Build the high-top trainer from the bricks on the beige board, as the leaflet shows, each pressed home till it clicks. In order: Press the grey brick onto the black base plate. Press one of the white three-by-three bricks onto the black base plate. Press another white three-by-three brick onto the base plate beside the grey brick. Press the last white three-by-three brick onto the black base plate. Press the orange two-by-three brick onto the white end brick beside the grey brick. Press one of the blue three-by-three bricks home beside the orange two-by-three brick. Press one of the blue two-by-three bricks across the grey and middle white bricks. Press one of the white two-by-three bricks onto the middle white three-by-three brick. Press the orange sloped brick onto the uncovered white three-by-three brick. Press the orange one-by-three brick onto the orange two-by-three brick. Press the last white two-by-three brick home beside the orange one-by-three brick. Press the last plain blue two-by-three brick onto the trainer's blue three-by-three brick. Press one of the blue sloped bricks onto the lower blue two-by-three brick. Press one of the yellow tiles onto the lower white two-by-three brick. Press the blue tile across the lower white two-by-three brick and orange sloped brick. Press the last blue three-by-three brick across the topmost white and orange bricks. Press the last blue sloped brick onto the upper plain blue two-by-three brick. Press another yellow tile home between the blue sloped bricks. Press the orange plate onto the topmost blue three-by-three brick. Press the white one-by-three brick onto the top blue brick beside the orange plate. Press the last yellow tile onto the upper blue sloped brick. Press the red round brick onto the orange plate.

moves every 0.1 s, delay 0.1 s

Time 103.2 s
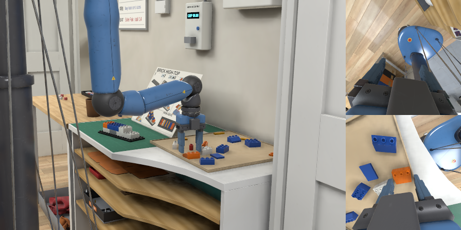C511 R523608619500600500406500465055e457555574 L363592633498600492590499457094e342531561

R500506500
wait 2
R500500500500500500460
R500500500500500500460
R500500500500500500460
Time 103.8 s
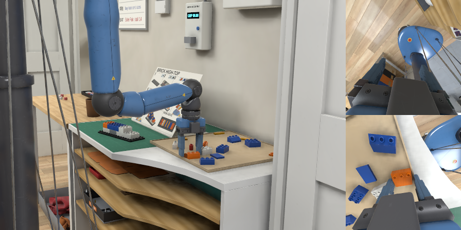C511 R523611619500600500406500465055e457555574 L363592633498600492590499457094e342531561

R500500500500500500460
R500499500500500500490
R500497500500500500490
R500494500500500500490
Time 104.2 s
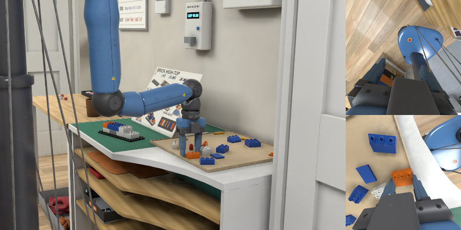C511 R523610619500600500406500465046e457555574 L363592633498600492590499457094e342531561

R500488500
R500483500
R500481500
R500482500
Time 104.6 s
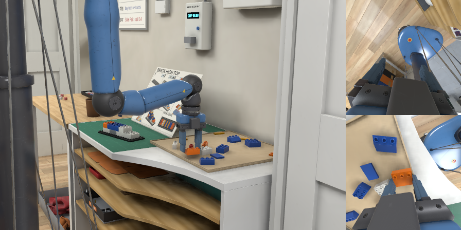C511 R523605619500600500406500465046e458555574 L363592633498600492590499457094e342531561

R500487500
R500492500
R500496500
hold
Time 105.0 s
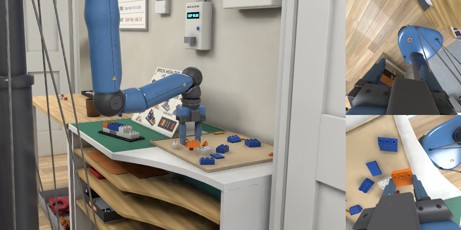C511 R523600619500600500406500465046e458555574 L363592633498600492590499457094e342531561

hold
R498500503500496500500
R495500506500490500500
R490499512500482500500
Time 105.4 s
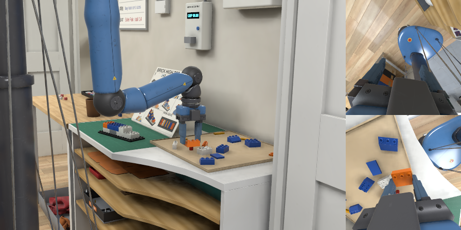C511 R523600620500600500407500463046e458555574 L363592633498600492590499457094e342531561

R486499517500474500500
R482499521500468500500
R480499523500464500500
R479499525500462501500
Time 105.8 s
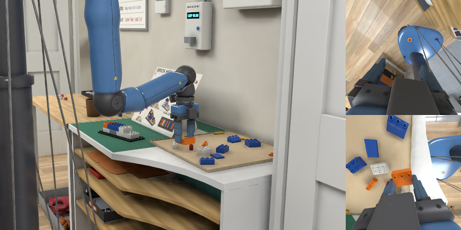C511 R515599628501600499432500427046e458555575 L363592633498600492590499457094e342531561

R479499525501461501500
R480499525501461501500
R480499525500461500500
R479499525500462500500
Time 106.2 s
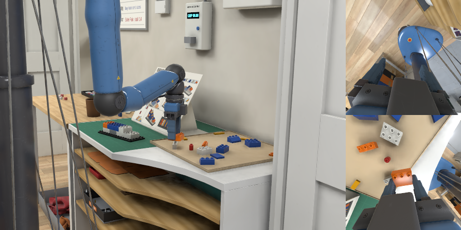C511 R507599638500600500478500403046e459555576 L363592633498600492590499457094e342531561

R479499525500462501500
R479499525500461501500
R479499524501461500500
R480499525501462500500
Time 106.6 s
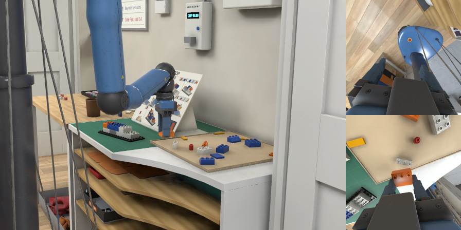C511 R498599649500600499536499407046e460555580 L363592633498600492590499457094e342531561

R480499525500462501500
R479499525500461501500
R479499525500461500500
R480498525500462500500
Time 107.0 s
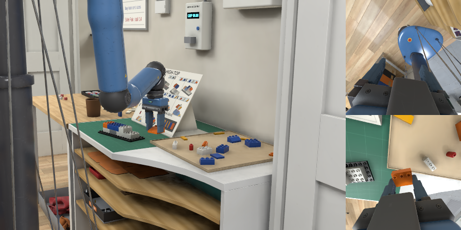C511 R487598661500600500586500449046e461554588 L363592633498600492590499457094e342531561

R479498524500462501500
R479499524501461501500
R479499525501461500500
R479499525500462500500
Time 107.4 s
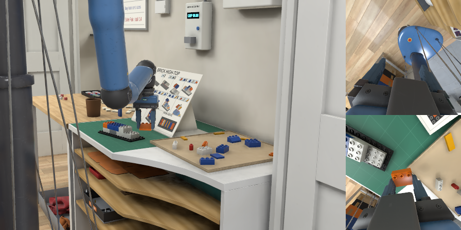C511 R479598670500600500600500498046e461553594 L363592633498600492590499457094e342531561

R480499525500462500500
R482501523501465500500
R484505519501470501500
R488509513500478501500
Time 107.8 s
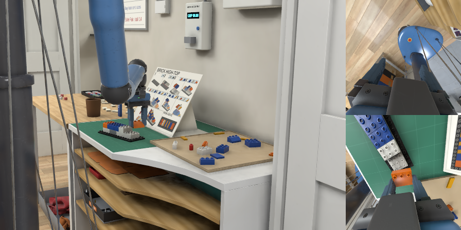C511 R470598681500600500585500552046e460550602 L363592633498600492590499457094e342531561

R493511509500486500500
R497510504500493500500
R499507501
R500504500
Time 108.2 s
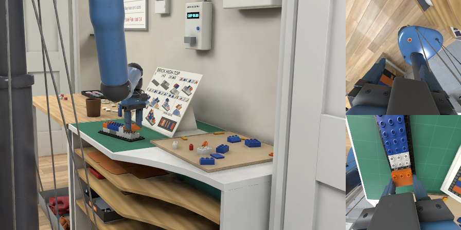C511 R467603685500600499570501571046e459549606 L363592633498600492590499457094e342531561

hold
hold
hold
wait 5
R498501503
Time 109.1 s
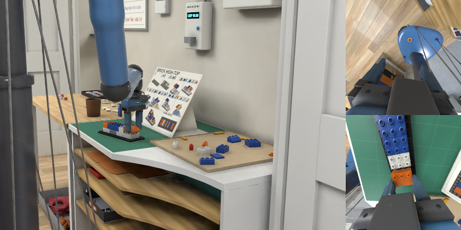C511 R467604685500600500570500571046e459549606 L363592633498600492590499457094e342531561

R496502506501500499500
R497503504
R499503501
R500503500
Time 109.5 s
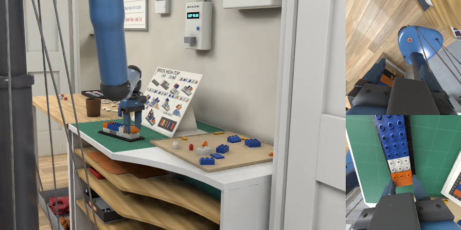C511 R466605687501600500570499571046e459549607 L363592633498600492590499457094e342531561

R500503500
R500502500
hold
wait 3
R500504500
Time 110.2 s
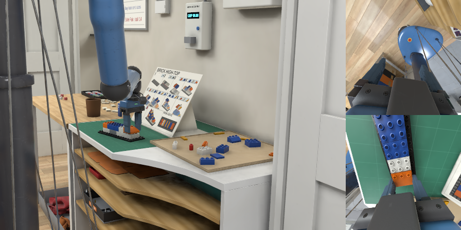C511 R466605687501600501570499571046e459549607 L363592633498600492590499457094e342531561

R500507500
R500509500
R500512499499500500500
R500514499
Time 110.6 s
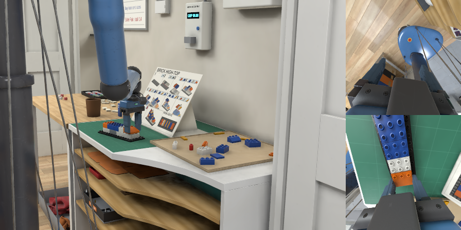C511 R466606687501600501570499571046e459548607 L363592632498600492590499457094e342531561

R500515499
R500514499499500499500
hold
hold
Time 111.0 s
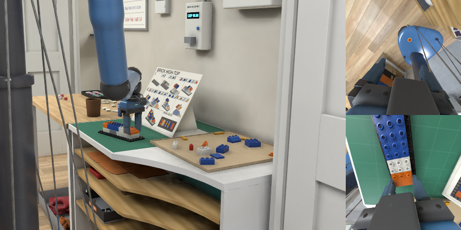C511 R466606687501600501570499571046e459548607 L363592632498600492590499457094e342531561

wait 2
R500507499499500500500
R500501499500500500512
R500500500
hold
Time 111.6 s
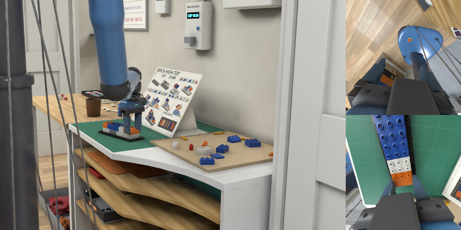C511 R466606687501600501570499571046e459549607 L363592633498600492590499457094e342532561

hold
R499498499
R500495499
R500492500
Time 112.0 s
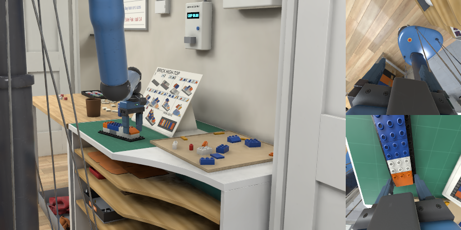C511 R466606687501600501570499571058e459549607 L363592633498600492590499457094e342532561

R503487499
R506483497500499500500
R516483491500496500500
R527486485500494500500
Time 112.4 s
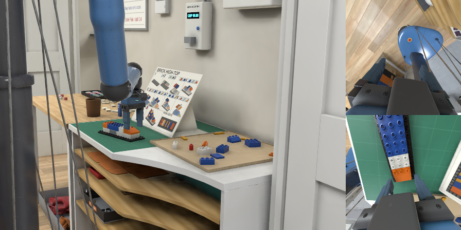C511 R468600685501600501569499572058e460549605 L363592633498600492590499457094e342531561

R539493478499492500500
R548500473499489500500
R553503472500488500500
R554504470500489500500
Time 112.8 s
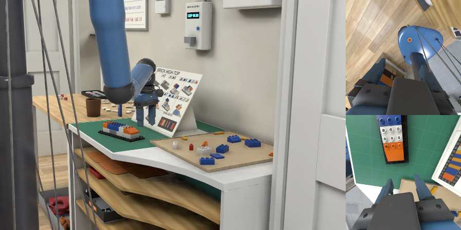C511 R486597676500600500558500581058e465551599 L363592633498600492590499457094e343531561

R553503470500489500500
R553503470499488500500
R554503471499488499500
R555504471500488499500
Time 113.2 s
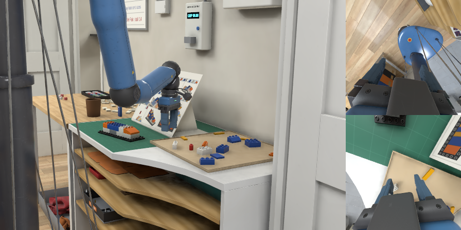C511 R510599663499600500543500590058e470551595 L363592633498600492590498457094e343531561

R553505471500489499500
R549505473500490499500
R539507479499491499500
R528508485499494499500
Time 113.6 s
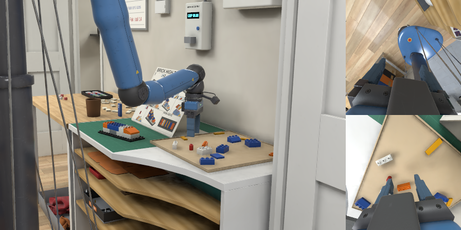C511 R530601652499600501530500595058e476551594 L363592633498600492590499457094e343531561

R516508492500497499500
R507506497
hold
R500501500
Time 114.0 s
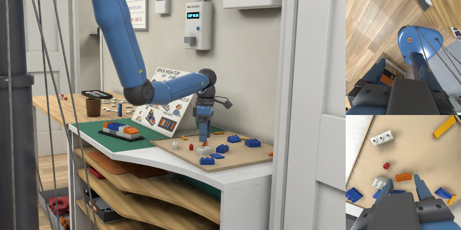C511 R538604648500600500524500597058e479550594 L363592633498600492590499457094e342531561

hold
hold
hold
R500506500500499500500
R500512500
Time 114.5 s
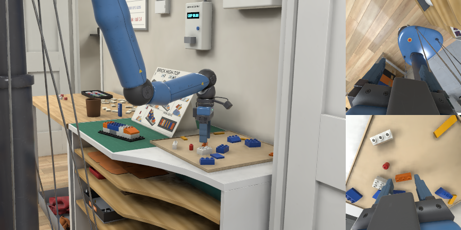C511 R538605648500600500524500597058e479550594 L363592633498600492590499457094e342531561

R501514500
R501512500
R500507500
hold
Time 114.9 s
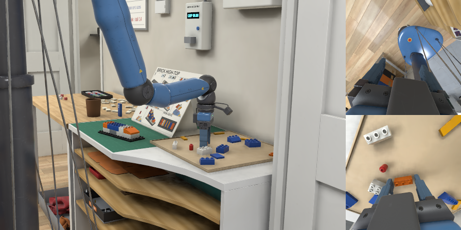C511 R538610648500600500523500597058e479550594 L363592633498600492590499457094e342531561

hold
R500499500500500500460
R500500500500500501460
R500500500500500500460
R500500500500500500460
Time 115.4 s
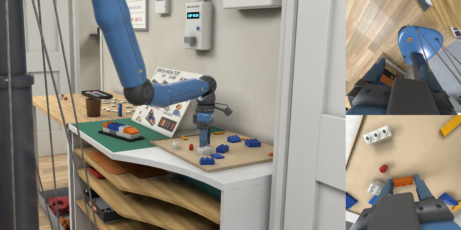C511 R538610648500600500523500597049e479550594 L363592633498600492590499457094e342531561

R500500500500499500490
R500499500500500500490
R500499500500500500490
R500497500
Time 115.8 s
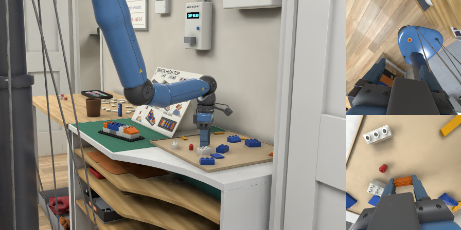C511 R538610648500600500523500597046e479550594 L363592633498600492590499457094e342531561

R500494500
R500488500
R500484500
R500482500
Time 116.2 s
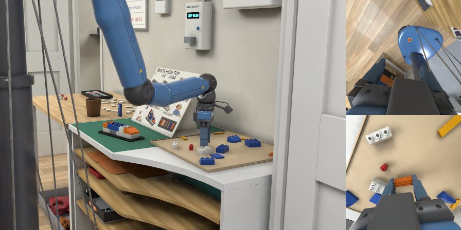C511 R538606648500600500523500597046e479550594 L363592633498600492590499457094e342531561

R500482500
R500486500
R500492500
R500496500
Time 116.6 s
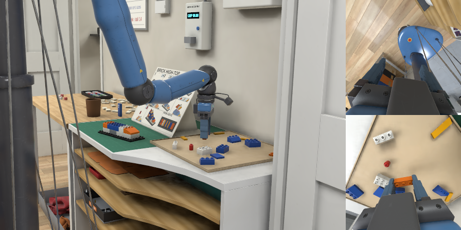C511 R538600648500600500523500597046e480550594 L363592633498600492590499457094e342531561

R500498500
hold
hold
R494500504500501500500
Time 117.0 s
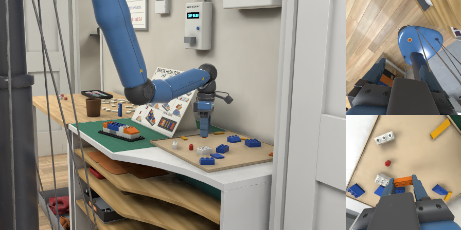C511 R538599648500600500523500597046e480550594 L363592633498600492590499457094e342531561

R486499509500502500500
R475498516500504500500
R465497524500506500500
R456496531500507500500
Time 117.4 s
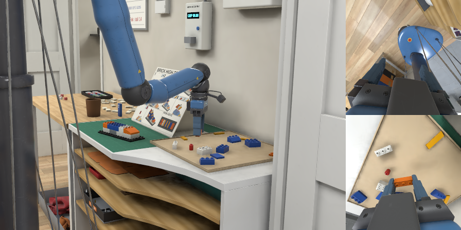C511 R530599653500600500527500596046e477550595 L363592633497600492590499457094e342531561

R450496534500507501500
R449496535500508501500
R448495536500508501500
R448495536500508501500
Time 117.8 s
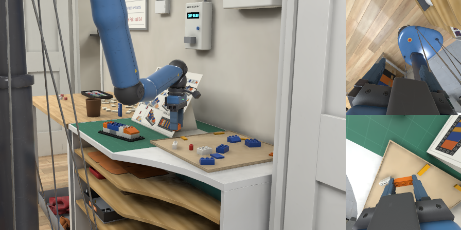C511 R508597668500600500538500592046e471550598 L363592633498600492590499457094e342531561

R448496536501508500500
R448496536501508500500
R448495535500508501500
R448495536500508501500
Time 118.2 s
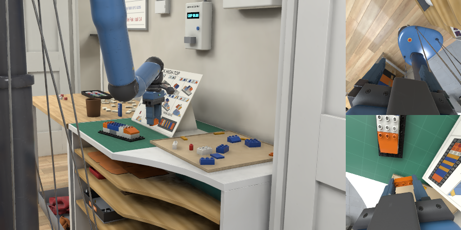C511 R482595685500600500550500586046e464548608 L363592633498600492590499457094e342531561

R448495537501508501500
R448495537501508501500
R448495536500508501500
R448495536500508500500
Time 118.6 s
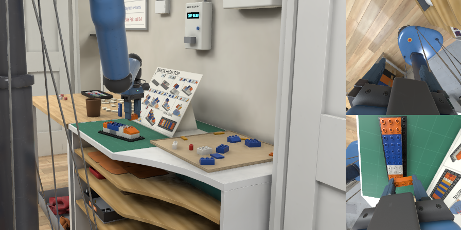C511 R459593701500600500561501579046e457541621 L363592633497600492590499457094e342531561

R449496535501508500500
R456500531501507501500
R465505525501506501500
R476509517501504500500
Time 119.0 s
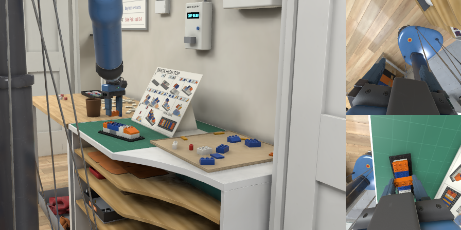C511 R439593714500600500569500572046e449531634 L363592633498600492590499457094e342531561

R487512509
R495512504
R499509501
hold
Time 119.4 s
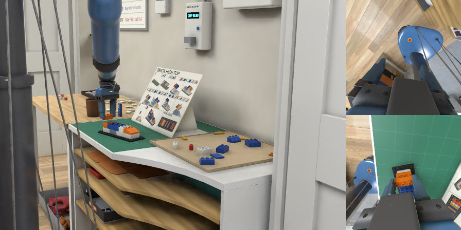C511 R435598716500600501570500571046e447528637 L363592633498600492590499457094e342531561

R501501500
hold
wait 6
R500501500499501500500
R500503501
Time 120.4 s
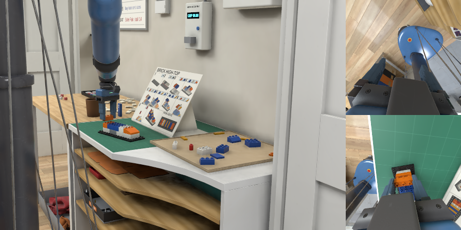C511 R436599716500600501570500571046e447528637 L363592633498600492590499457094e342531561

R500503501
R500503501
R500503500
R500503500
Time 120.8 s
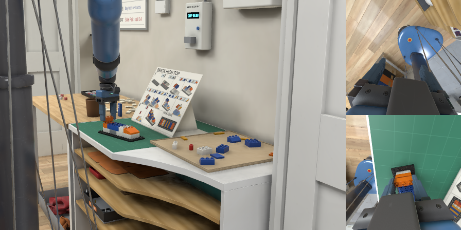C511 R436600717500600500571500571046e447526639 L363592633498600492590499457094e342531561

hold
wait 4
R500503499
R500505499
R500507499
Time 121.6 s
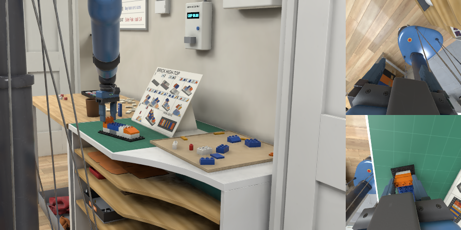C511 R436601716500600500571500571046e447526639 L363592633498600492590499457094e342531561

R500508499
R500508499
R500510499
hold
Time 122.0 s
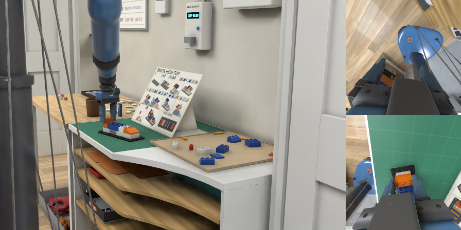C511 R436601716500600500571500571046e447525640 L363592633498600492590499457094e342531561

hold
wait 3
R500505499
R500500499499500500512
hold
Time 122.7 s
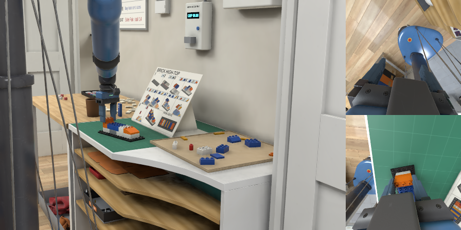C511 R436601716500600500571500571046e447526639 L363592633498600492590499457094e342532561

R500499499
hold
hold
R500496500
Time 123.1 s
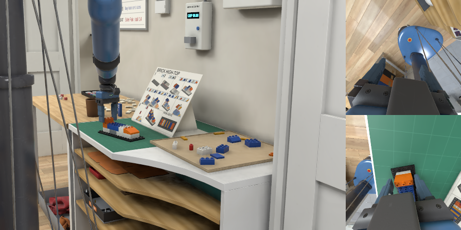C511 R436601716500600499571500571058e447526639 L363592633498600492590499457094e342532561

R500492501
R503486498
R507482494
R517484485500501500500
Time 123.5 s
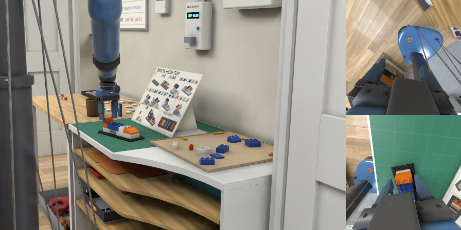C511 R437596716500600499571500571058e448529637 L363592633498600492590499457094e342531561

R527488475
R538495466500502500500
R545502460500502500500
R548505457500502500500
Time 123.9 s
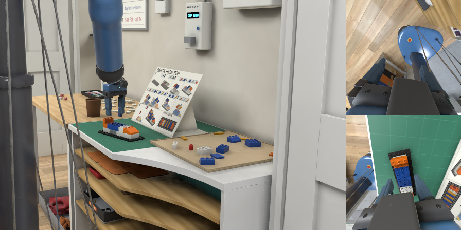C511 R450592704500600500572500569058e455541622 L363592633498600492590498457094e343531561

R550505456500502500500
R550505455499502500500
R550506455499502499500
R550506456499502499500
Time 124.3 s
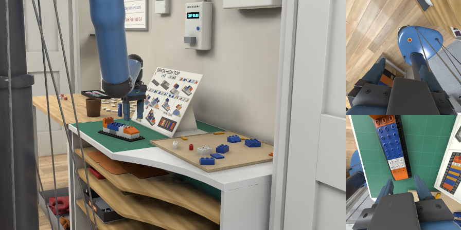C511 R469594688499600500574500567058e460548609 L363592633498600492590498457094e343531561

R550505455499502500500
R550505455500502500500
R550505456500503499500
R550505456
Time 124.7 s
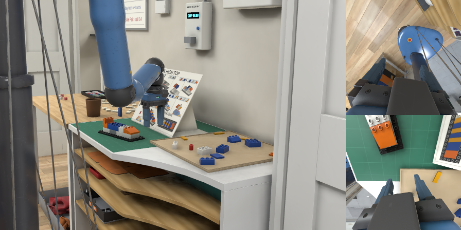C511 R493596666499600500576500565058e465553592 L363592633498600492590499457094e343531561

R550505455499502499500
R550505456499502499500
R550506456499502500500
R549507457500502500500
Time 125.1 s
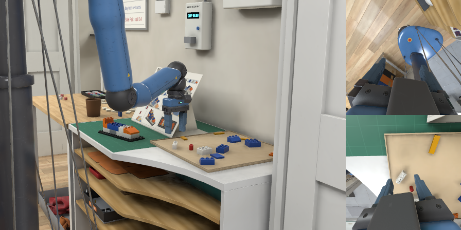C511 R513598650500600500578500563058e466554586 L363592633498600492590498457094e343531561

R546507460500502499500
R537508467
R527509476499501499500
R516509486
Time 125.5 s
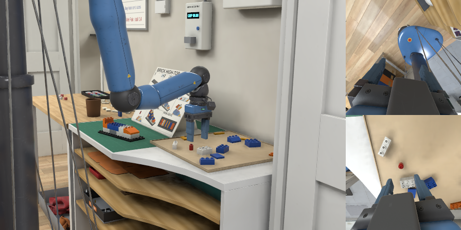C511 R532601633499600501579500561058e470554584 L363592633498600492590499457094e343531561

R507507494
R503504498
hold
hold
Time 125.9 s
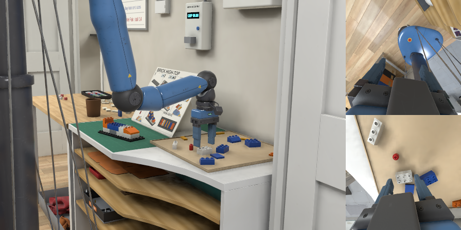C511 R536604629500600500580500560058e471553584 L363592633498600492590499457094e342531561

hold
R500500500500501500500
hold
hold
R500506500
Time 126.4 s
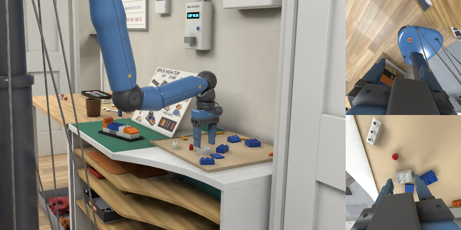C511 R536604629500600500580500560058e471553584 L363592633498600492590499457094e342531561

R500511500
R500513500
R501512500
R500507500
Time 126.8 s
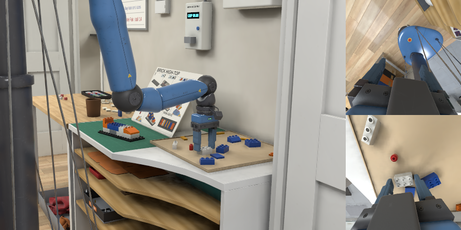C511 R536610629500600500580500560058e471553584 L363592633498600492590499457094e342531561

hold
hold
R500499500500500499460
R500500500500500500460
